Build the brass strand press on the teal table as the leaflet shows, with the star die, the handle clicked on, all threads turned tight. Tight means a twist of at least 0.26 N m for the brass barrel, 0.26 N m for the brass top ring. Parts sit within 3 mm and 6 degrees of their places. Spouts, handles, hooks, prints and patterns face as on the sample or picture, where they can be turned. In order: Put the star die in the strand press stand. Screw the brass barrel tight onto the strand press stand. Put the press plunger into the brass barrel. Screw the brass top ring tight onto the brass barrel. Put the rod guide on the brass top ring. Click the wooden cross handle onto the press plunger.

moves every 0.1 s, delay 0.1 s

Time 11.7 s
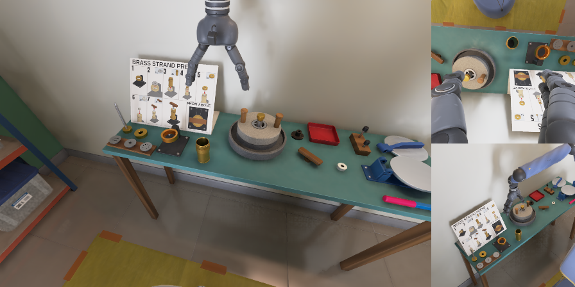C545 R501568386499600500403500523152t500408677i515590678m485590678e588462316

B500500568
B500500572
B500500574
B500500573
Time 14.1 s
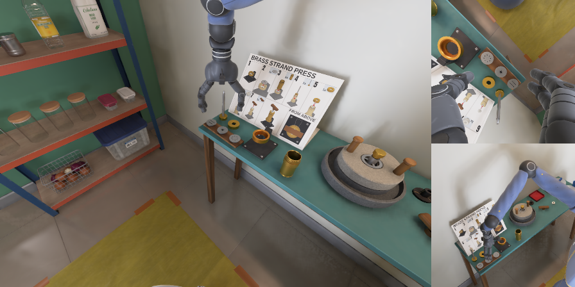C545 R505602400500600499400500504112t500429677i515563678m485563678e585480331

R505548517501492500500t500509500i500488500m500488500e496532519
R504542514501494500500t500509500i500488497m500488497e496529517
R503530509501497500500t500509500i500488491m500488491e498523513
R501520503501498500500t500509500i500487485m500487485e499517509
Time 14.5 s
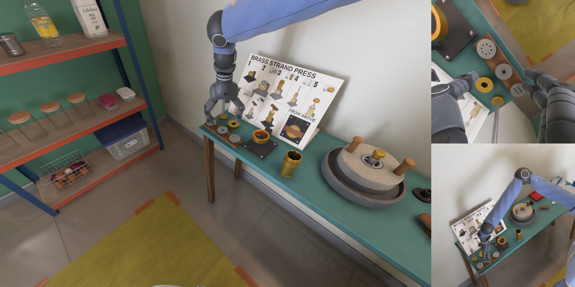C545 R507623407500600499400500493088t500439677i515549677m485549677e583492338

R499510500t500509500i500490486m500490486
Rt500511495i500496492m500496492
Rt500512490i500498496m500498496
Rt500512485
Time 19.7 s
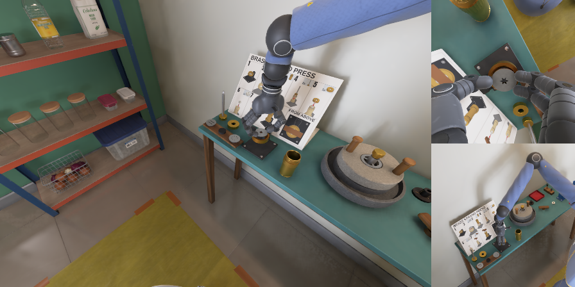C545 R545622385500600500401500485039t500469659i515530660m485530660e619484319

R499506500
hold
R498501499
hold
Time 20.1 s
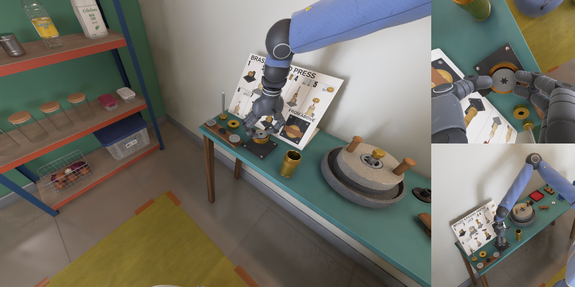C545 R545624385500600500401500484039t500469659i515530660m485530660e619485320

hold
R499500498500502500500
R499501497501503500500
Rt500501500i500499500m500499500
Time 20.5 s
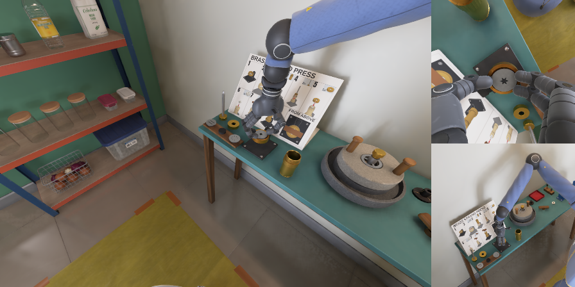C545 R545624385500600500401500486039t500469659i515530660m485530660e619485320

Rt500499500i500501500m500501500
Rt500498500i500503500m500502500
Rt500497500i500504500m500504500
Rt500497500m500503500
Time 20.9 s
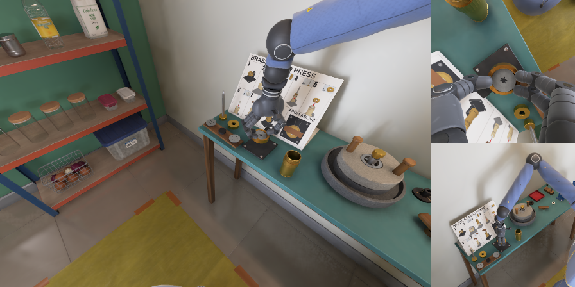C545 R545624384500600500401500487041t500468659i515531660m485531660e620486320

hold
Rm500502500
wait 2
Ri500501501
R498500499
R498499499m500501501
R499494499i500501501m500500501
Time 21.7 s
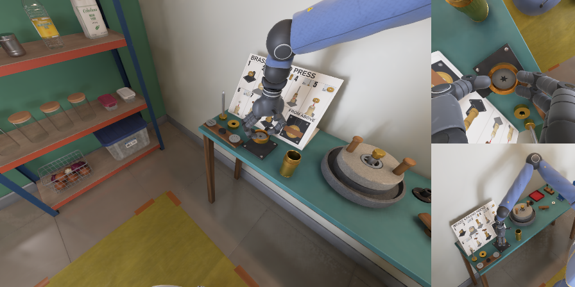C545 R545624384500600500401500487046t500466659i515533660m485534660e619486320

R499488499m500499500
R499481499i500499500e499492495
R499478499e498490494
R499481499
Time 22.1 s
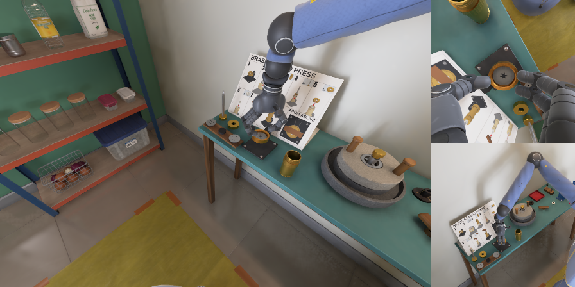C545 R545619384500600501401500487046t500466659i515534661m485534660e619482317

R499488499
R498495500
R498498500
hold
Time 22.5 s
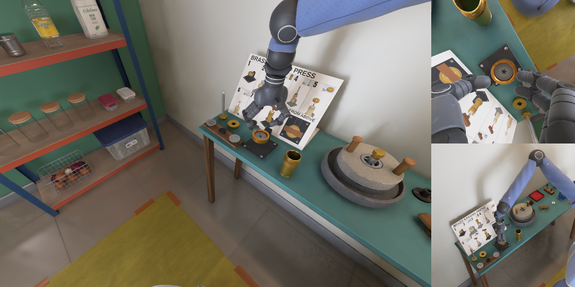C545 R545613385500600501401500487045t500466659i515533661m485534660e619479315

hold
Ri500501500
Rt500493506i500507506m500506506
Rt500477516i500524516m500524516
Rt500459519i500544518m500544519
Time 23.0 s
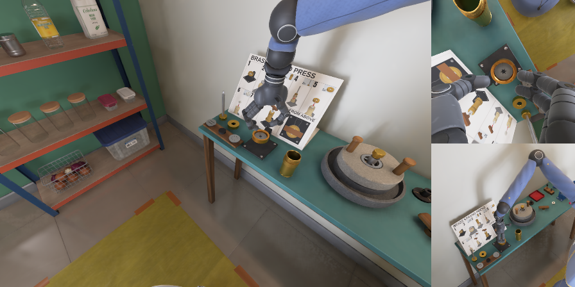C545 R545612384500600501401500487054t500462663i515538664m485537664e619479315

Rt500455511i500547510m500547510
Rt500471503m500531502
Rt500482497i500515498m500514498
Rt500492498m500505499
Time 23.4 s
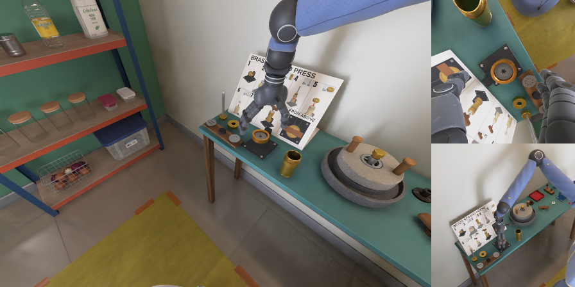C545 R545612384500600501401500487151t500414678i515588678m485588678e619479315

hold
Rt500499500i500499500m500499500
R501500496500496500500t500512500i500490500m500490500
R504499492500488500500i500488500m500488500
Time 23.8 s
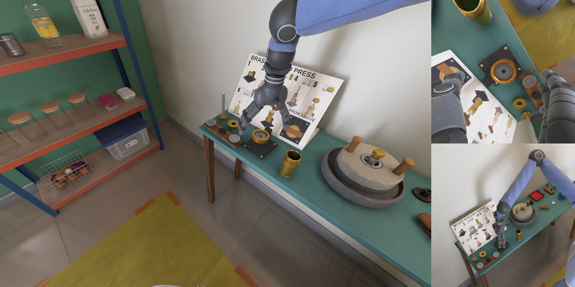C545 R545612384500600500401500486152t500409677i515589678m485589678e619479315

R508497485500478500500t500511500i500489500m500489500e507494491
R512496478500468500500t500508500i500489500m500489500e508490486
R514496474500462499500t500506500i500488500m500489500
R515495473499459499500t500505500i500489500m500489500e523503485
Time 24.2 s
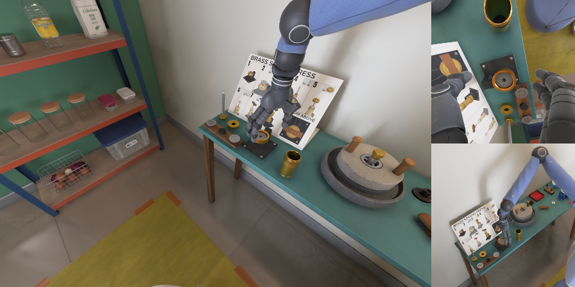C545 R550611377499600501414500450127t500424677i515574678m485573678e622475310

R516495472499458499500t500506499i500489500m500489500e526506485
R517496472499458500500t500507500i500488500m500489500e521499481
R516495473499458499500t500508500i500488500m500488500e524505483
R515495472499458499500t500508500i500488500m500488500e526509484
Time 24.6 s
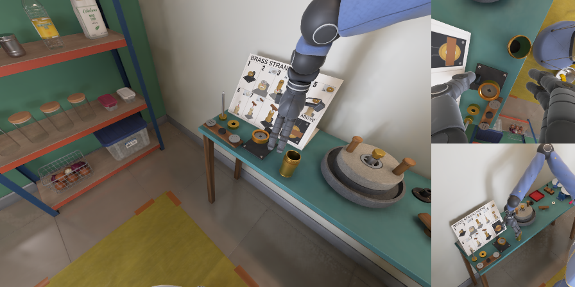C545 R557609366499600500460500408105t500432677i515559678m485560678e631473300

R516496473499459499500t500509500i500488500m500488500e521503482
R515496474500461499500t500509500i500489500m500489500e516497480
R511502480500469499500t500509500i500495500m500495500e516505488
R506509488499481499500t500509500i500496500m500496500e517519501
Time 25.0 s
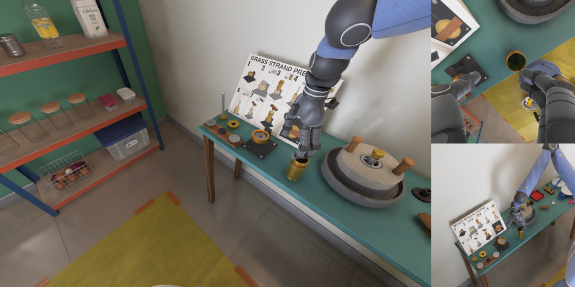C545 R564607355500600501519501402081t500442677i515546678m485546678e641473291

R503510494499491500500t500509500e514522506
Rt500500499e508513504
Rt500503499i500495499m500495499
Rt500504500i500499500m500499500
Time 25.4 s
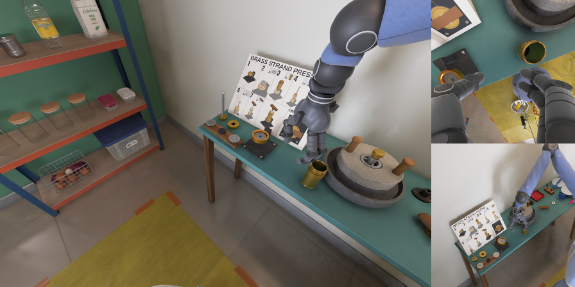C545 R566610352500600500531500405072t500449677i515543678m485544678e645478291

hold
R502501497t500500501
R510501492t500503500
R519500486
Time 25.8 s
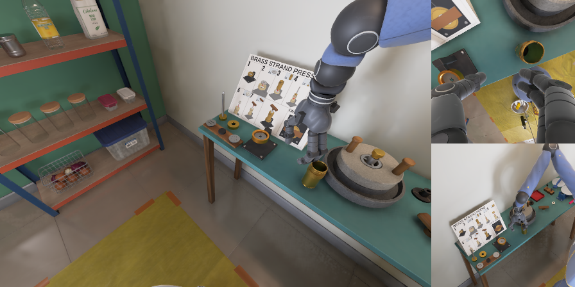C545 R567610352500600500531500405067t500453677i515542678m485542678e646478290

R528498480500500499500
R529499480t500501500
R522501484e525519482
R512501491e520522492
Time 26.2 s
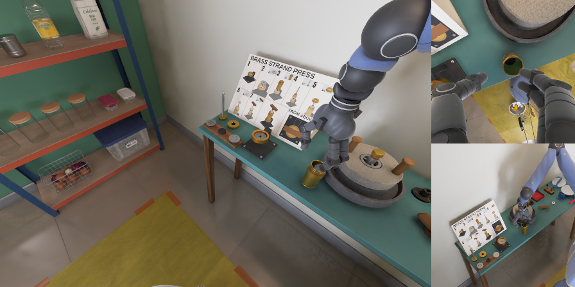C545 R579609344500600500531500405064t500456677i515542678m485543678e655481280

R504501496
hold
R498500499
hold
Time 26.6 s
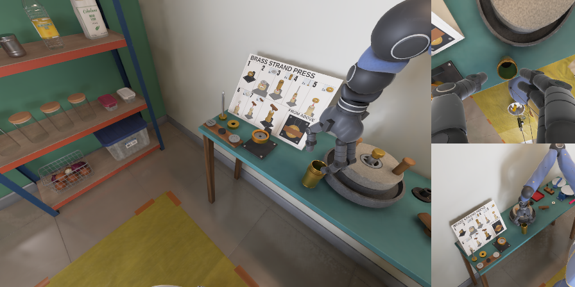C545 R581609343500600500531500405064t500456677i515542678m485543678e660486277

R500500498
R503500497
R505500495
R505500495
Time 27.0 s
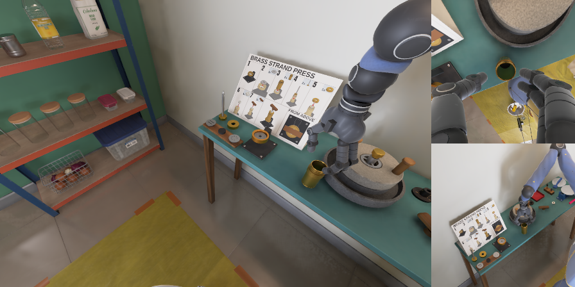C545 R583609342501600500531500405064t500456677i515542678m485543678e661486276

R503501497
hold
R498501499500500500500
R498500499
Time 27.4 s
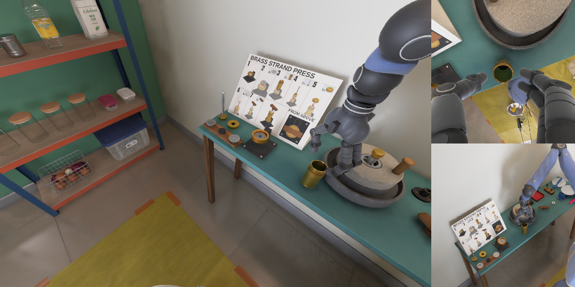C545 R584609341500600500531500405064t500456677i515542678m485543678e662487275

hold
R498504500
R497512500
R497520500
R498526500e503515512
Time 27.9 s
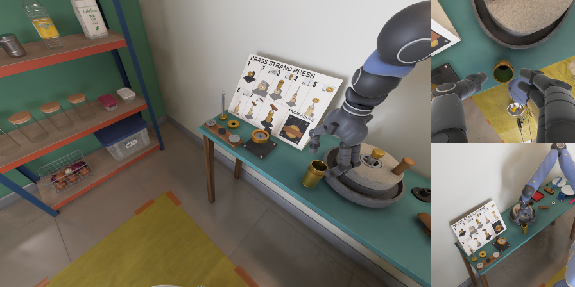C545 R584612341500600500531500405064t500456677i515542678m485543678e663488276

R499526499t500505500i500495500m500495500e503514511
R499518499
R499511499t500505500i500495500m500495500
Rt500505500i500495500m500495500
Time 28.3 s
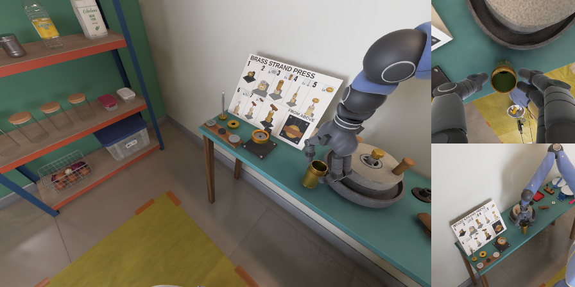C545 R584622341500600500531500405058t500459677i515539678m485539678e663492280

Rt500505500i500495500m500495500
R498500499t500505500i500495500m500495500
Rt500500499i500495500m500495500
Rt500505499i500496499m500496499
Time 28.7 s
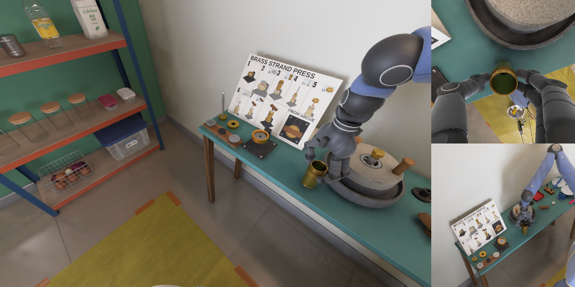C545 R584623341500600500531500405049t500463677i515534678m485535678e663493281

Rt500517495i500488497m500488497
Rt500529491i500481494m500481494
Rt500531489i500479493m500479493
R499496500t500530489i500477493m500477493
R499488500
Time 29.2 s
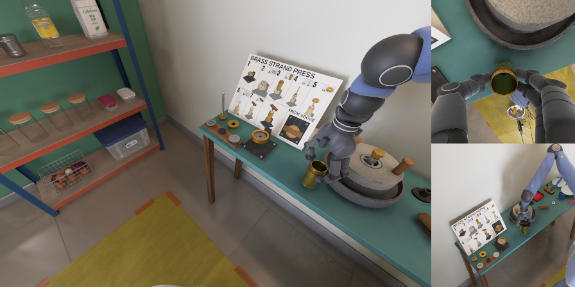C545 R584623341500600500531500405045t500466676i515533678m485533678e663493281

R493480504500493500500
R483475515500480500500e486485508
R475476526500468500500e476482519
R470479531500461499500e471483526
